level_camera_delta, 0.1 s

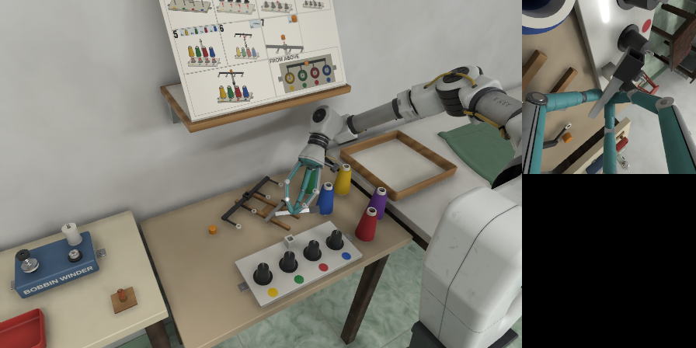R 108 698 696, -34 62 -70, -19 -78 -60, 4, tips 0 -16 198, 4 3 198, -3 3 198. Camera 787, 1 63 78, 100 -2 0

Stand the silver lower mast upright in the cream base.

R498491491480526483530t500524491i469482482m531481482
